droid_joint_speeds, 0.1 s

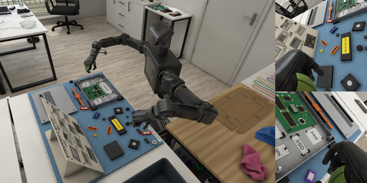R joints 75 65 -72 99 94 -59 -15, 508 -276 59, 0 1 -100, 71 70 0, 22, tips 16 20 106, 17 71 107, 6 43 74, -10 40 66, -22 39 59. L joints 83 107 -58 102 122 -86 -38, 300 485 212, 0 0 -100, -77 64 0, 18, tips 15 -24 125, 15 -70 125, 6 -44 74, -10 -40 66, -21 -39 59. Torso joints 256. Base. Camera 520 1072 954, -23 -74 -64, -97 25 7

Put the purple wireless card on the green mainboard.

[-0.20, -0.05, -0.06, -0.07, -0.09, 0.22, -0.06, 0.78, 0.000, 0.000, 0.000, 0.000, 0.000, 0.000, 0.000, 0.000, 0.000, 0.000, 0.000, 0.000, 0.000, 0.000, 0.000, 0.00, 0.00, 0.00, 0.00, 0.00, 0.00, 0.00, 0.82, 0.000, 0.000, 0.000, 0.000, 0.000, 0.000, 0.000, 0.000, 0.000, 0.000, 0.000, 0.000, 0.000, 0.000, 0.000, 0.000, 0.000, 0.000, 0.00]
